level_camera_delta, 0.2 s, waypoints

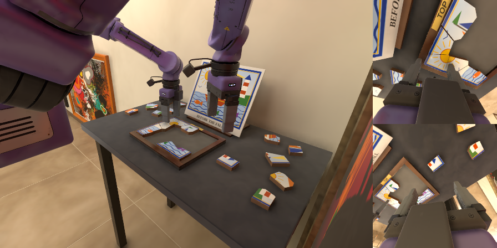R 94 228 500, 0 100 0, 27 0 -96, 94. L -55 339 765, 0 100 0, -50 0 -87, 66. Base. Camera 1179, 1 44 90, 100 -2 0

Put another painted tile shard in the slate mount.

R500500500500500500501 L487490522500514500500 B500500500
